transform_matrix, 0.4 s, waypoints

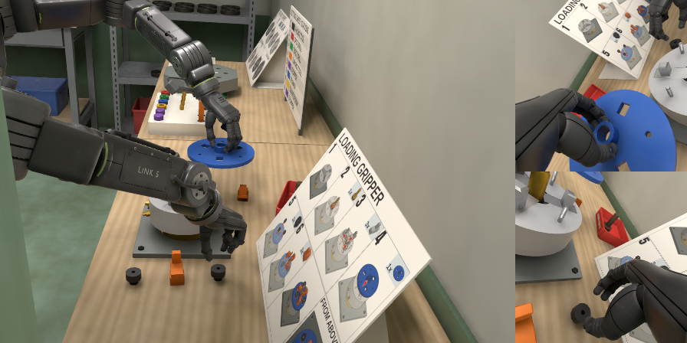R 562 -153 923, -1 1 -100, 74 68 0, 31, tips 13 18 104, 20 61 105, 5 62 105, -8 34 55, -18 33 49. L 565 144 1004, -1 -1 -100, -84 55 0, 25, tips 13 -21 104, 20 -58 105, 5 -59 105, -9 -35 47, -18 -35 43. Base. Camera 538 -916 1447, 10 90 -43, 99 -7 7
right matrix: -0.678 0.735 -0.006 0.562 0.735 0.678 0.009 -0.153 0.011 0.002 -1.000 0.923; gripper: 0.031; thumb: 0.013 0.018 0.104; index: 0.020 0.061 0.105; middle: 0.005 0.062 0.105; ring: -0.008 0.034 0.055; little: -0.018 0.033 0.049
left matrix: -0.546 -0.838 -0.009 0.565 -0.838 0.546 -0.008 0.144 0.012 0.003 -1.000 1.004; gripper: 0.025; thumb: 0.013 -0.021 0.104; index: 0.020 -0.058 0.105; middle: 0.005 -0.059 0.105; ring: -0.009 -0.035 0.047; little: -0.018 -0.035 0.043
base: 0.000 0.000 0.000

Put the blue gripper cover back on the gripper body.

right matrix: -0.645 0.764 0.000 0.562 0.764 0.645 0.005 -0.154 0.003 0.003 -1.000 0.912; gripper: 0.034; thumb: 0.012 0.016 0.104; index: 0.020 0.063 0.105; middle: 0.005 0.063 0.105; ring: -0.008 0.034 0.056; little: -0.018 0.033 0.050
left matrix: -0.820 -0.572 -0.020 0.496 -0.571 0.820 -0.021 0.011 0.029 -0.006 -1.000 1.030; gripper: 0.010; thumb: 0.015 -0.041 0.098; index: 0.019 -0.048 0.102; middle: 0.005 -0.049 0.101
